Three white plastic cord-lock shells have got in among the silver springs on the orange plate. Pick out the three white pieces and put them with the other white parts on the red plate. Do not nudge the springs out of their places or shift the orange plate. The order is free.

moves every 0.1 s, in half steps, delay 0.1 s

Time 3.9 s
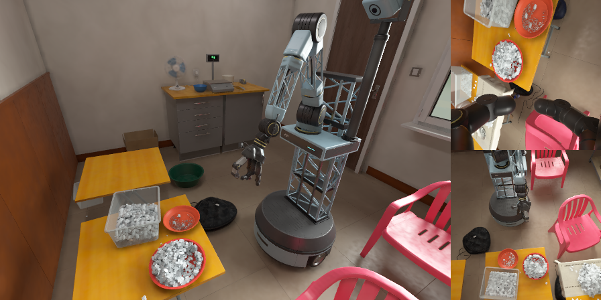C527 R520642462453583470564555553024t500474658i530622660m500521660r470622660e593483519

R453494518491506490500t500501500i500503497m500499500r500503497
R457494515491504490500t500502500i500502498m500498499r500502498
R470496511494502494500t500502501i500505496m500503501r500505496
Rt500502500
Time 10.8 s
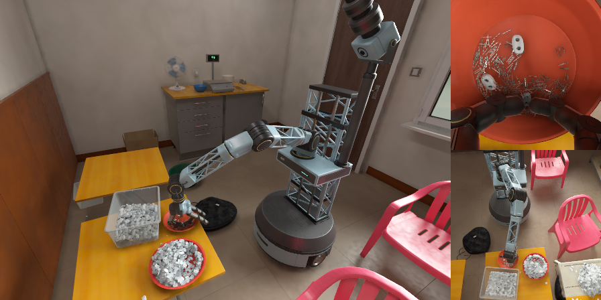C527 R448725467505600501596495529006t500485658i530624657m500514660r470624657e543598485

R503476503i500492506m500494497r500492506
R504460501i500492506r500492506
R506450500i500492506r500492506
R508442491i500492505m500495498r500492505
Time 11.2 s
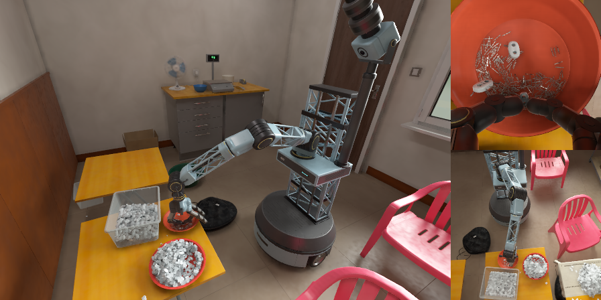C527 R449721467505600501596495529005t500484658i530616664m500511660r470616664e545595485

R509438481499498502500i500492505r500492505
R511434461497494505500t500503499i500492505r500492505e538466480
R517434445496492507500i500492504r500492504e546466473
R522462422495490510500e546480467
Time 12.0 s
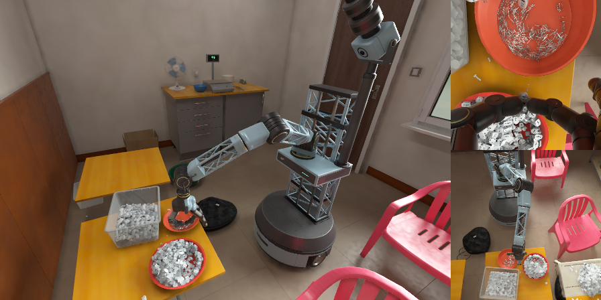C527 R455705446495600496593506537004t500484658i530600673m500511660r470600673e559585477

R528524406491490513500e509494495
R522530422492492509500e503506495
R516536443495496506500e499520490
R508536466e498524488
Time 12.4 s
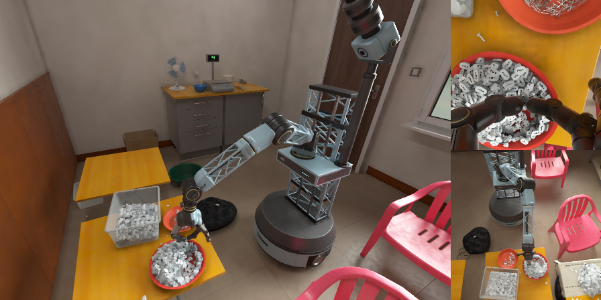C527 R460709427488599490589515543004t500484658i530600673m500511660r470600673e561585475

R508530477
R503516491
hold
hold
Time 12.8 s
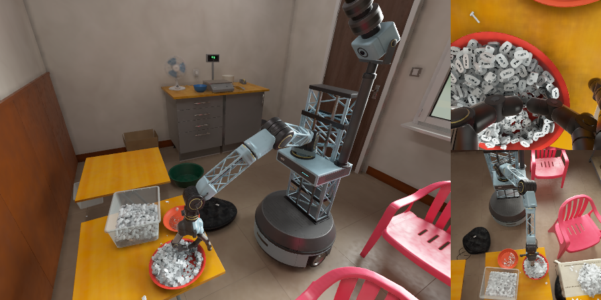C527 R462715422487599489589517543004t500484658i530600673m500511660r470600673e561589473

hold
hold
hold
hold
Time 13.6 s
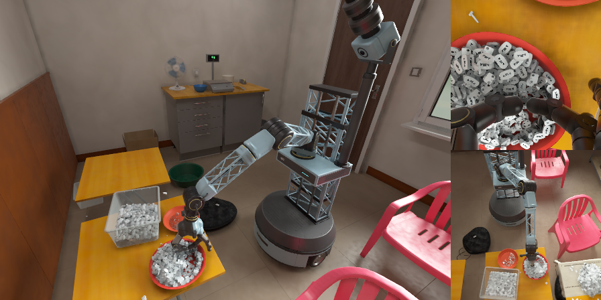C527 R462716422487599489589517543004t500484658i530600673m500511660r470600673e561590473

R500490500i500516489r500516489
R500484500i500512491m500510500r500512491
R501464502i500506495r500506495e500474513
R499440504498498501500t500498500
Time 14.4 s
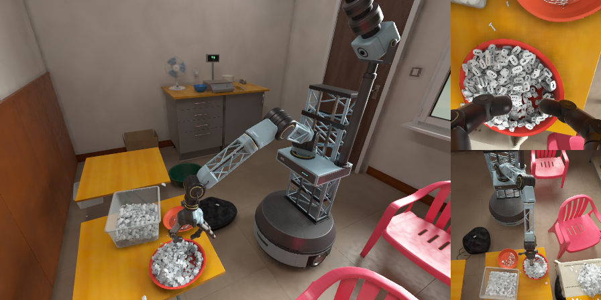C527 R461702424484598487588520543036t500469658i530624657m500528660r470624657e564577477

R480404556488500516500
R480404556488500516500e532420549
R481404554488500516500e536428543
R482406556487500519500e532430551
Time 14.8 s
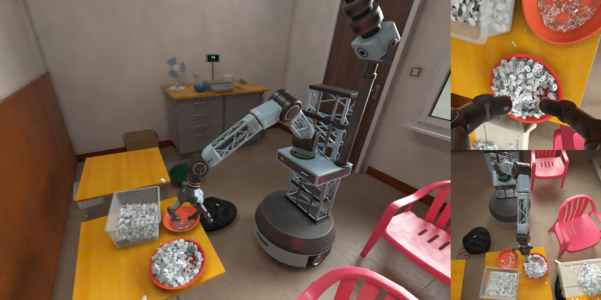C527 R456680435472594478584534541036t500469658i530625657m500528660r470625657e570559487

R479404555487500519500e527430561
R480404556488500516500e521432569
R480404556488500516500
R478406557488500516500
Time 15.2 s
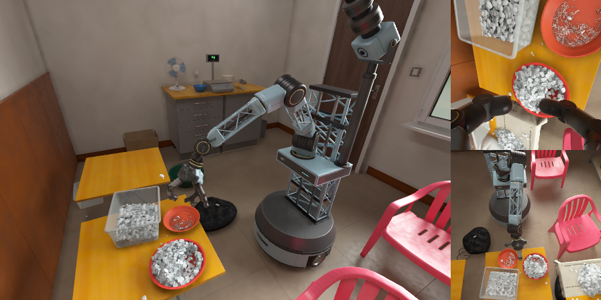C527 R452661446461587470579548537036t500469658i530625657m500528660r470625657e575545499

R474408558488500516500
R474410558490500514500
R473412561490500514500
R473410561490500514500
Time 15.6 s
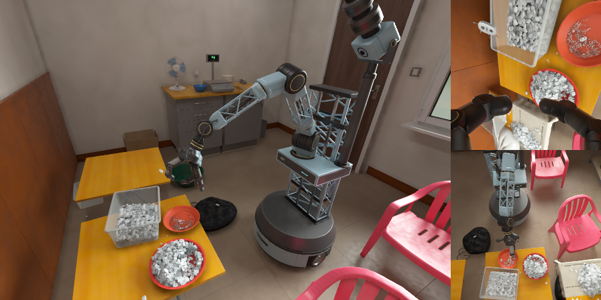C527 R447642458452580463573560533036t500469658i530625657m500528660r470625657e579534514

R471410561490500514500
R473410561490500514500
R473412563490500514500
R471412563490500514500
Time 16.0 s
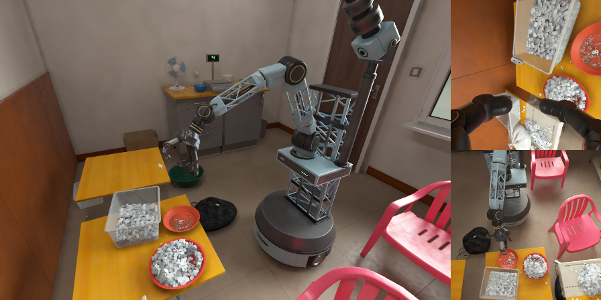C527 R442623470444572458567569528036t500469658i530625657m500528660r470625657e582527527

R471412561490500514500
R472414559490500514500
R476424551491500511500
R479438542492500509500
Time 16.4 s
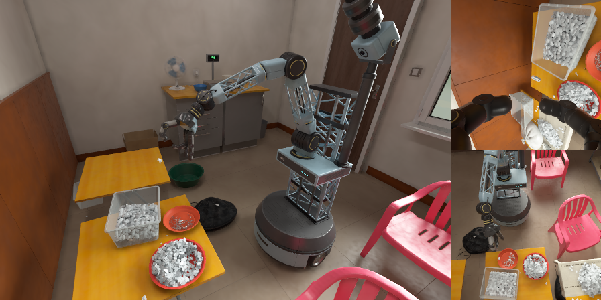C527 R437608481439564454561576524036t500469658i530625657m500528660r470625657e585523538

R488466522495500506500
R496488507
hold
R500500500
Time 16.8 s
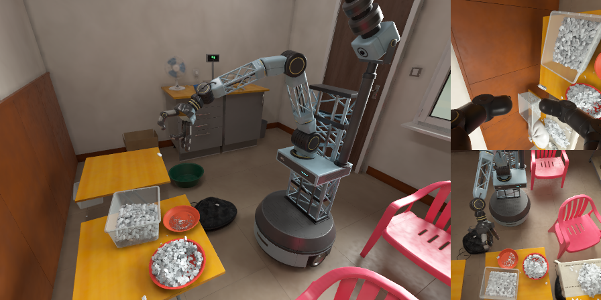C527 R433597488435559451557580521036t500469658i530625657m500528660r470625657e586521541

hold
hold
hold
hold
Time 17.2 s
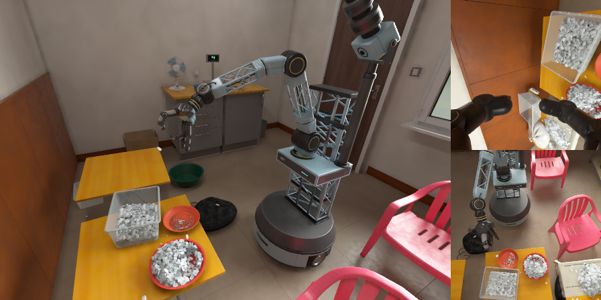C527 R433597488435559451557580521036t500469658i530625657m500528660r470625657e586521542

hold
hold
R494462479
R487424456
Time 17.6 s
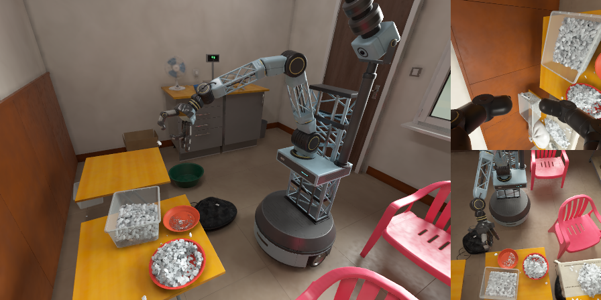C527 R433597488435559451557580521036t500469658i530625657m500528660r470625657e586521542

R484402442
R486412446
R490444467
R496476487
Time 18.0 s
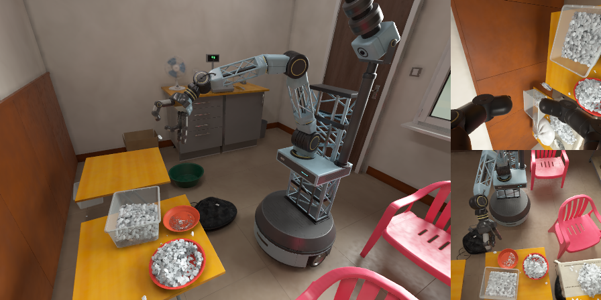C527 R431583480435559451557580521036t500469658i530625657m500529660r470625657e587522536

R498496501
hold
hold
hold
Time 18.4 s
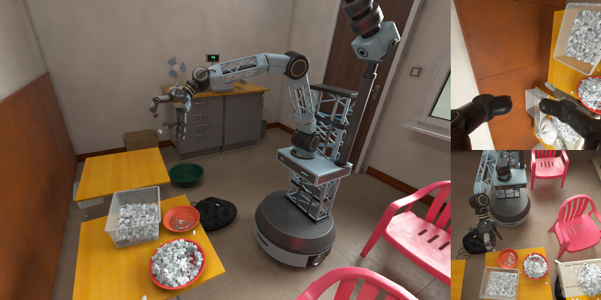C527 R430578477435559451557580521036t500469658i530625657m500529660r470625657e587522535

hold
hold
hold
hold
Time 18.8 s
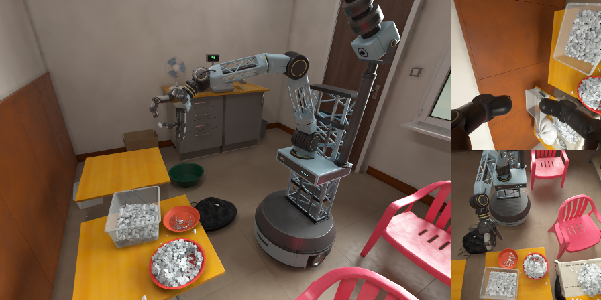C527 R430578477435559451557580521036t500469658i530625657m500528660r470625657e587522535

hold
hold
hold
hold
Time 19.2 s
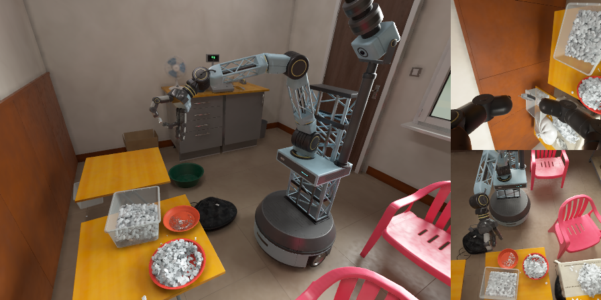C527 R430578477435559451557580521036t500469658i530625657m500528660r470625657e587522535

hold
hold
hold
hold
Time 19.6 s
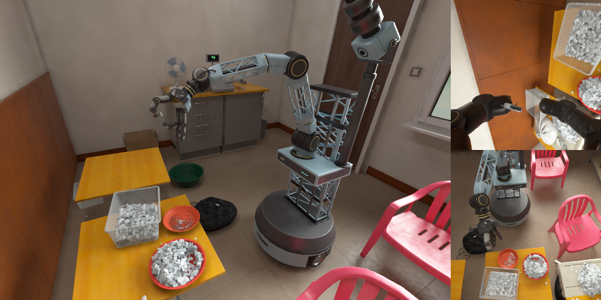C527 R430578477435559451557580521036t500469658i530625657m500528660r470625657e587522535

hold
hold
hold
hold
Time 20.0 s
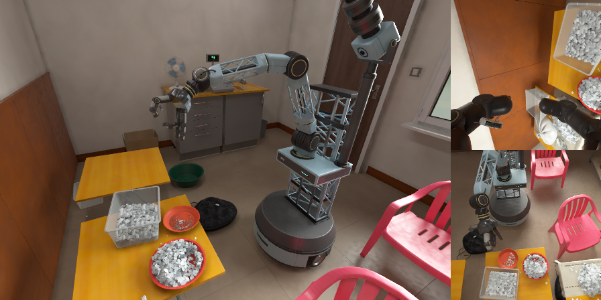C527 R430578477435559451557580521036t500469658i530625657m500528660r470625657e587522535

hold
hold
hold
hold
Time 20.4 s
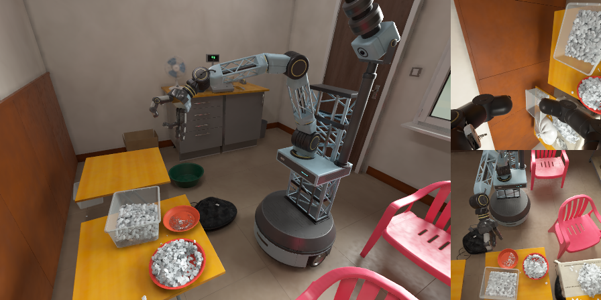C527 R430578477435559451557580521036t500469658i530625657m500528660r470625657e587522535

hold
hold
hold
hold
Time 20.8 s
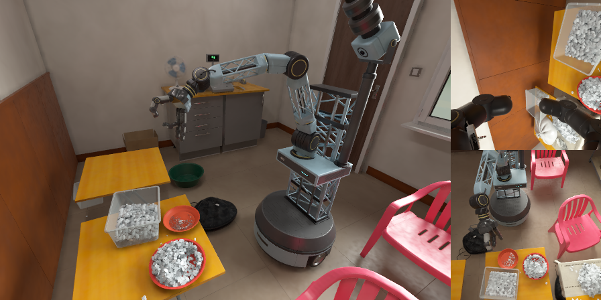C527 R430578477435559451557580521036t500469658i530625657m500528660r470625657e587522535

hold
hold
hold
hold
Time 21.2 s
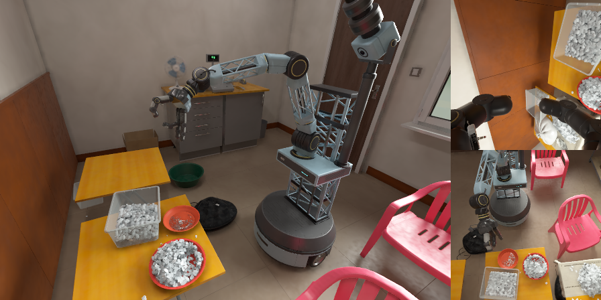C527 R430578477435559451557580521036t500469658i530625657m500528660r470625657e587522535

hold
hold
hold
hold
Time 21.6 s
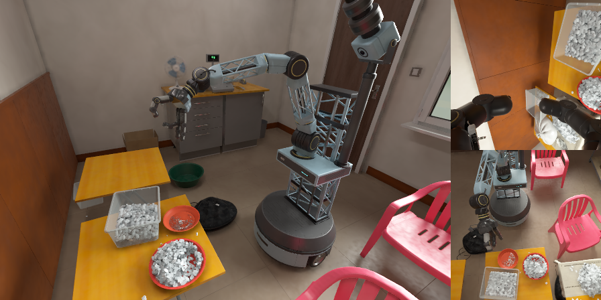C527 R430578477435559451557580521036t500469658i530625657m500528660r470625657e587522535

hold
hold
hold
hold
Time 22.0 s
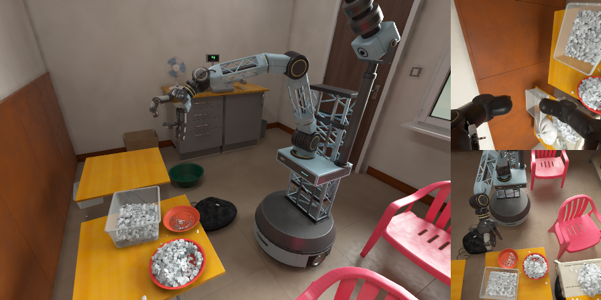C527 R430578477435559451557580521036t500469658i530625657m500528660r470625657e587522535

hold
hold
hold
hold
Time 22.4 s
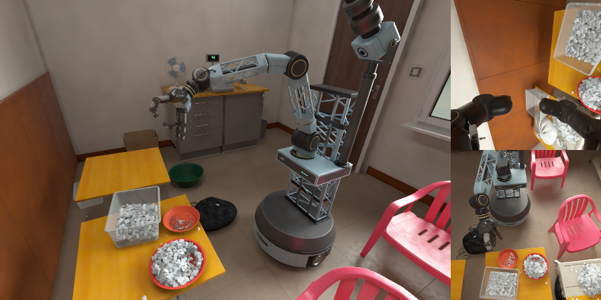C527 R430578477435559451557580521036t500469658i530625657m500528660r470625657e587522535

hold
hold
hold
hold
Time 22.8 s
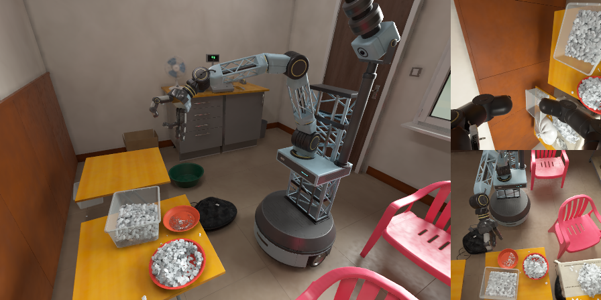C527 R430578477435559451557580521036t500469658i530625657m500528660r470625657e587522535

hold
hold
hold
hold
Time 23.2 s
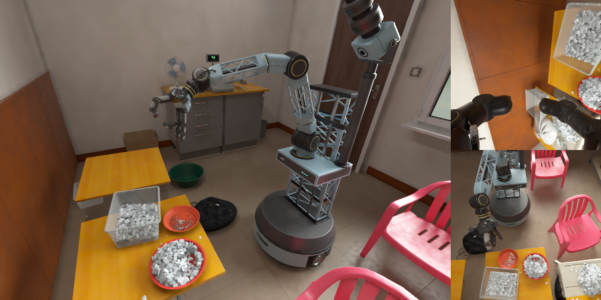C527 R430578477435559451557580521036t500469658i530625657m500528660r470625657e587522535

hold
hold
hold
hold
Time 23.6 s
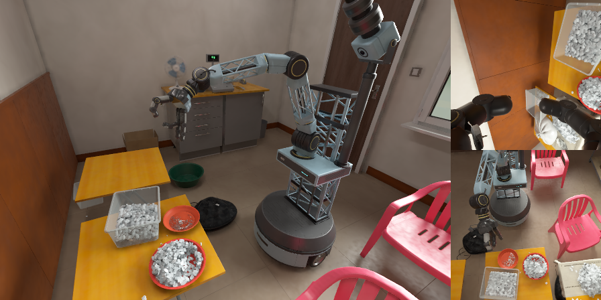C527 R430578477435559451557580521036t500469658i530625657m500528660r470625657e587522535

hold
hold
hold
hold
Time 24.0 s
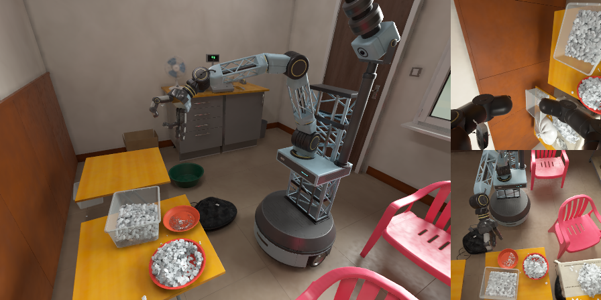C527 R430578477435559451557580521036t500469658i530625657m500528660r470625657e587522535

hold
hold
hold
hold
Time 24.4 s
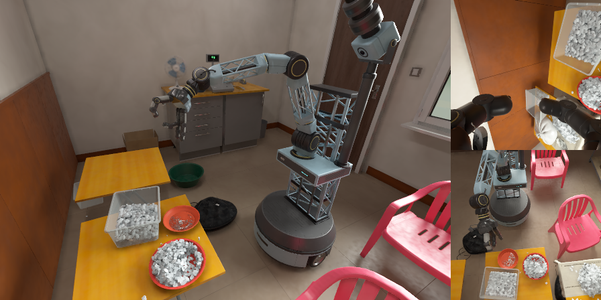C527 R430578477435559451557580521036t500469658i530625657m500528660r470625657e587522535

hold
hold
hold
hold
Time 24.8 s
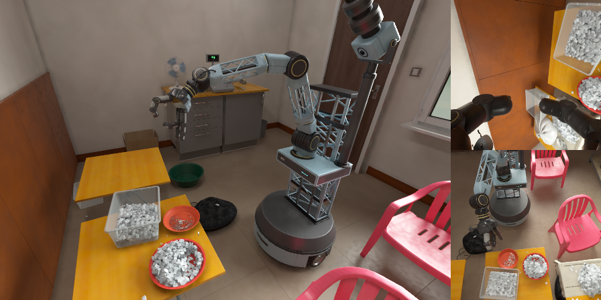C527 R430578477435559451557580521036t500469658i530625657m500528660r470625657e587522535

hold
hold
hold
hold
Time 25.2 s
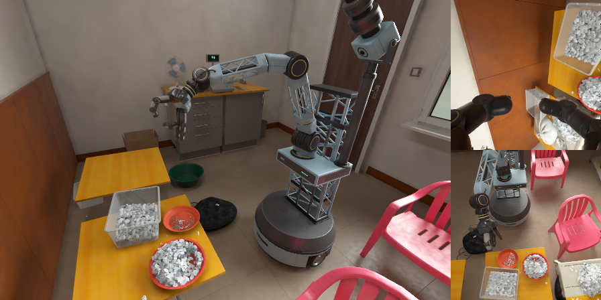C527 R430578477435559451557580521036t500469658i530625657m500528660r470625657e587522535

hold
hold
hold
hold
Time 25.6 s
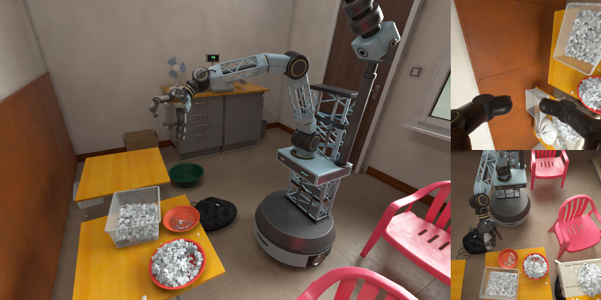C527 R430578477435559451557580521036t500469658i530625657m500528660r470625657e587522535

R500514500
R502530501
R502550501
R504562501e489502512
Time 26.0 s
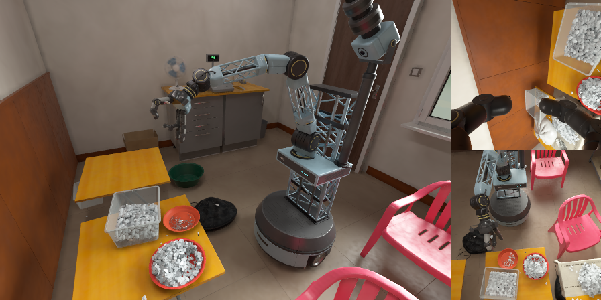C527 R430581477435559451557580521036t500469658i530625657m500528660r470625657e586523535

R504574501
R504580505
R505582503
R506584500
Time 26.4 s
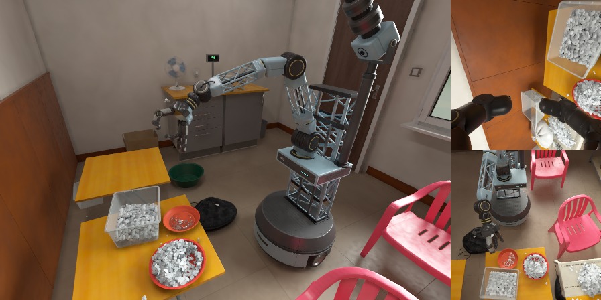C527 R431595477435559451557580521036t500469658i530625657m500528660r470625657e584523537

R505584503
R505584503
R505584503
R505582503
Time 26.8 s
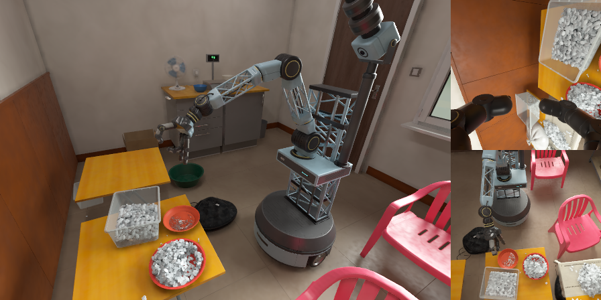C527 R432612478435559451557580521036t500469658i530625657m500528660r470625657e579525539

R505584503
R505584503
R505582503
R505580503
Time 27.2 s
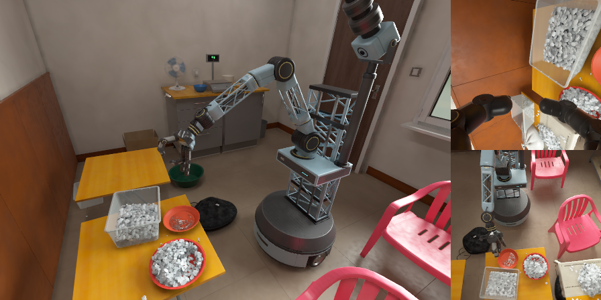C527 R432629478435559452557580521036t500469658i530625657m500528660r470625657e571528542

R505566503
R502550501
R502524501
hold
